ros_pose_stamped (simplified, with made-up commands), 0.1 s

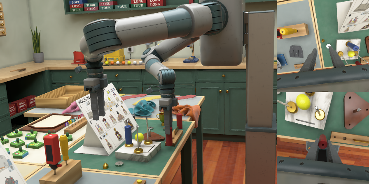R 292 46 97, 0 0 -100, 0 -100 0, 31. L 521 300 238, 0 0 -100, 1 -100 0, 46. Base. Camera -126 1547 642, 34 -91 -22, -94 -34 -6
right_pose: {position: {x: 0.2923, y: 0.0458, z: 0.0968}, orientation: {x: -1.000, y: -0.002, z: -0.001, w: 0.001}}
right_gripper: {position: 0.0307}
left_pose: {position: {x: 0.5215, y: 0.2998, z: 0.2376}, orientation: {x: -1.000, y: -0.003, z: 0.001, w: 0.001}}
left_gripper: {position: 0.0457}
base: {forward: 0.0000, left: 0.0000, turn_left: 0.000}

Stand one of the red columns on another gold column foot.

right_pose: {position: {x: 0.3111, y: 0.0510, z: 0.1712}, orientation: {x: -1.000, y: -0.003, z: -0.001, w: 0.000}}
right_gripper: {position: 0.0207}
